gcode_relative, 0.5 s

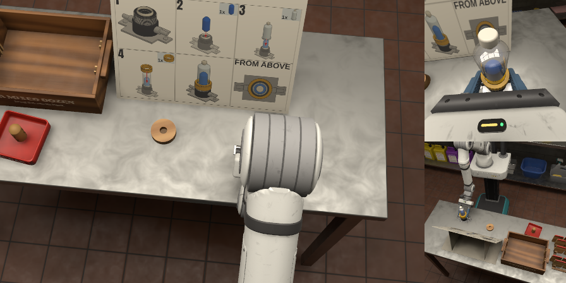R 593 -51 56, 78 -10 -62, -13 -99 1, 58. Camera 139 58 1192, 37 0 -93, 2 -100 0

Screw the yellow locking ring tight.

G91 G1 X-0.2 Y-2.2 Z0.4 A-0.3 B0.0 C-40.9 S53.1
